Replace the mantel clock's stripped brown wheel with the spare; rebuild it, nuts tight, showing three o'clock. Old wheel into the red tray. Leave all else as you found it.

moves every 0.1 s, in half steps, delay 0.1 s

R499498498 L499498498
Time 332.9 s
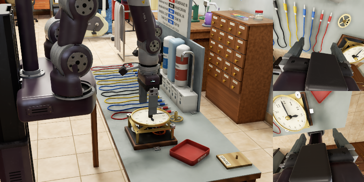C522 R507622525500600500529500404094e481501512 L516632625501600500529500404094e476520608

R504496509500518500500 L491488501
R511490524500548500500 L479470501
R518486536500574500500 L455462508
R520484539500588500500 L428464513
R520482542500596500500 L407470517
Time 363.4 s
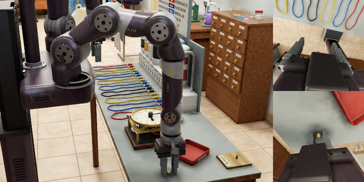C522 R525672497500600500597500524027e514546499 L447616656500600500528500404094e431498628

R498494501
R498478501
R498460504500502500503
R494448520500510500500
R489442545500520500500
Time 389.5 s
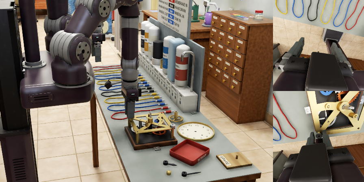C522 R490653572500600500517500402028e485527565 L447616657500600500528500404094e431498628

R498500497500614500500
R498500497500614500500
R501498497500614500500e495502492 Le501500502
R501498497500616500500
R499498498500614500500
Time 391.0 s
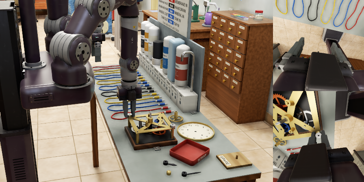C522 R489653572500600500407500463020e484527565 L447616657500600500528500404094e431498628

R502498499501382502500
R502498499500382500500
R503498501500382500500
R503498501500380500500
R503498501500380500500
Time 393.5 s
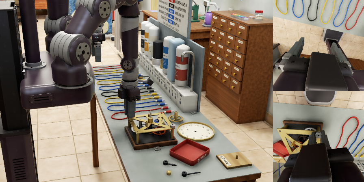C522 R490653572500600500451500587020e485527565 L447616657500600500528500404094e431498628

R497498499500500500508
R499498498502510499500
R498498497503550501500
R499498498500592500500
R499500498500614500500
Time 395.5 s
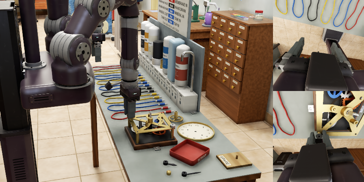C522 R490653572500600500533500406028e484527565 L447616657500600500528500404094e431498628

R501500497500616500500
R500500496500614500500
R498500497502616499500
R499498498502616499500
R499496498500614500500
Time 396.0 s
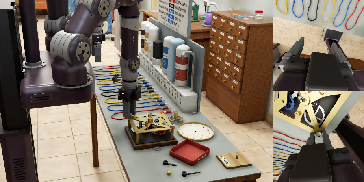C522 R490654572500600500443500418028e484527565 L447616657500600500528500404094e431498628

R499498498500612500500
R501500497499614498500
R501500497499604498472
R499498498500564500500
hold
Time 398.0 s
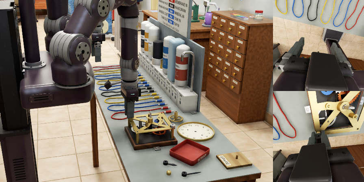C522 R490653572500600500540500408020e484527565 L447616657500600500528500404094e431498628

R501498502501384502500
R501498502501384502500
R501498502503384501500
R501498502503384501500
R501498502503384501500
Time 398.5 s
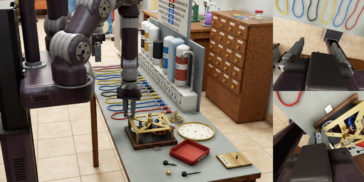C522 R490653572500600499599500490020e485527565 L447616657500600500528500404094e431498628

R501498502503384501500
R498498501503386501500
R498498501503384501500
R498498501503384501500
R498498501501384502500
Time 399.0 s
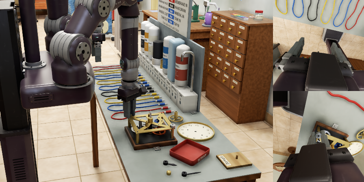C522 R490653572500600500558500582020e484527565 L447616657500600500528500404094e431498628

R498496501500384500500
R498496501503384501500
R498496501503396501500
R500496500500436500500
R500498500500476500500
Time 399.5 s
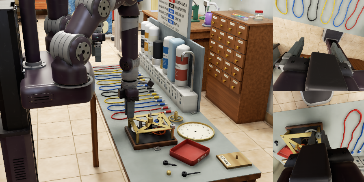C522 R490653572500600500460500592020e484527565 L447616657500600500528500404094e431498628

hold
hold
R500498500502502499515
R500498500502502499508
hold
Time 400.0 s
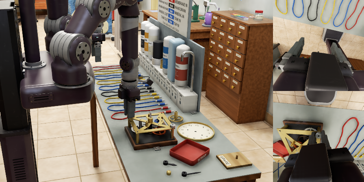C522 R490653572500600500450500587029e484527565 L447616657500600500528500404094e431498628

R499498498
R499498498500510500500
R499498498500548500500
R498498497500586500500
R498498497500604500500
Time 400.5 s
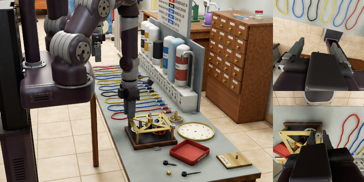C522 R490653572500600500463500593028e484527565 L447616657500600500528500404094e431498628

R499498498500608500500
R499500498500608500500
R498500497500606500500
R498500497500606500500
R501498497500606500500
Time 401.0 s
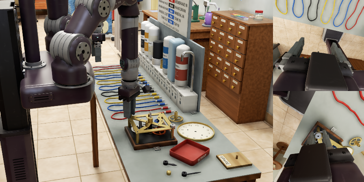C522 R490653572500600500556500583028e484527565 L447616657500600500528500404094e431498628

R501498497500606500500
R498500497500606500500
R498500497500606500500
R499498498500606500500
R499498498500606500500
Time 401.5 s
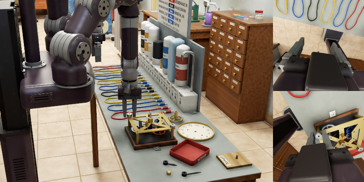C522 R490653572500600500600500499028e484527565 L447616657500600500528500404094e431498628

R498500497500606500500
R500500496500606500500
R501498497500596500472
R498498497500560500500
hold
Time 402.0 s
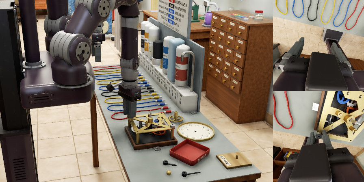C522 R490653572500600500557500418022e485527565 L447616657500600500528500404094e431498628

hold
R497500499500488500500
R497498499500450500500
R497498499500412500500
R497498499500392500500
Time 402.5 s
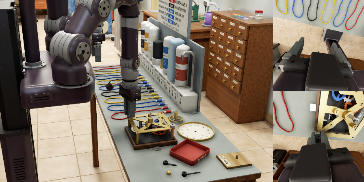C522 R490653572500600500560500420021e484527565 L447616657500600500528500404094e431498628

R496498498500388500500
R498498497500388500500
R498498497501390502500
R499496498500392500500
R499496498500392500500
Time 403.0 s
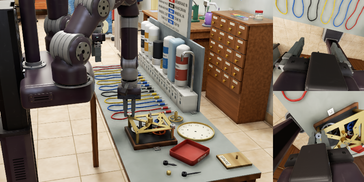C522 R490653572500600500600500505021e484527565 L447616657500600500528500404094e431498628

R501496497500394500500
R501496497500394500500
R501496497501392502500
R502496499501392502500
R502494499502394499500
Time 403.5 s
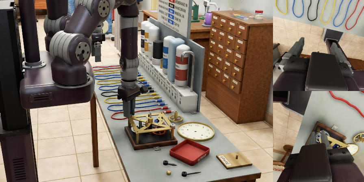C522 R489653572500600500550500586020e484527565 L447616657500600500528500404094e431498628

R502494499502392499500
R502494499502394499500
R502496499500404500500
R500498500500440500500
hold
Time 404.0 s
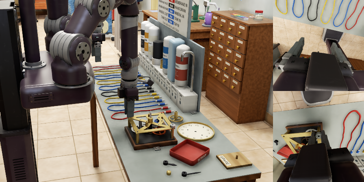C522 R490652572500600500459501591020e484526565 L447616657500600500528500404094e431498628

hold
R500496500
R499480503
R496466505502506499500
R490472511502524499500
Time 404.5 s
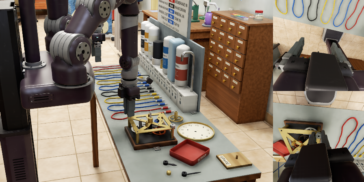C522 R490651572500600499450501587020e484525566 L447616657500600500528500404094e431498628

R483486514500546500500
R479494516501562502500
R480498517501572502500
R480502517500578500500
R479506516500584500500
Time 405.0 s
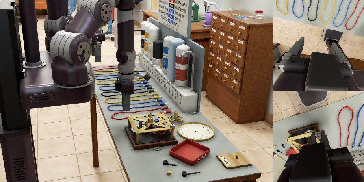C522 R486647576500600500483500599020e481521568 L447616657500600500528500404094e431498628

R482510516500590500500
R485514514500592500500
R486520511500594500500
R487522509500596500500
R488522508502598499500
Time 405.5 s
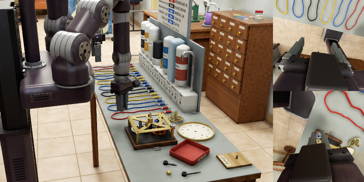C522 R481651581500600500566500575020e477524573 L447616657500600500528500404094e431498628

R490522506502596499500
R490522506502596499500
R490522506500594500500
R490522506500590500500
R490524506502586499500
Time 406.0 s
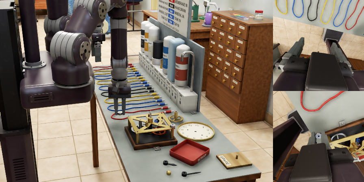C522 R479657584500600500600500496020e475531575 L447616657500600500528500404094e431498628

R492524505502582499500
R492524503502576499500
R491524501500566500500
R494526502500556500500
R497530499500534500500
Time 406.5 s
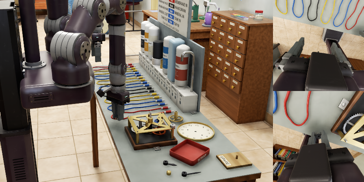C522 R477664585500600500572500430020e473538577 L447616657500600500528500404094e431498628

R499534498502514499500e506534517 Le499500498
R501528497e509528513
R501518497e505520508
R499508498e504510502
Re501504502
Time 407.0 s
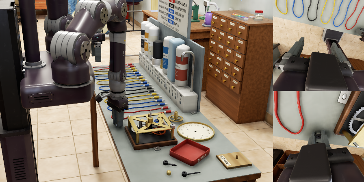C522 R477671586500600500560500420020e474545580 L447616657500600500528500404094e431498628

hold
hold
R499500498
R499496498500500500514
R499496498500500500512
